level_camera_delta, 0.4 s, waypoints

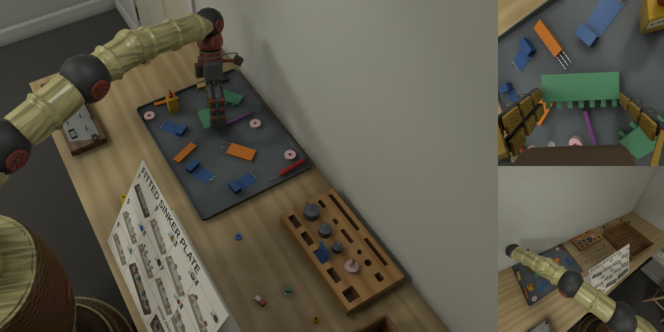R -116 1144 1013, 1 92 -39, -24 38 89, 122. Base. Camera 1196, -1 81 58, 100 1 0

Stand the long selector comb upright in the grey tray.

R492464469472519431490 B500501500
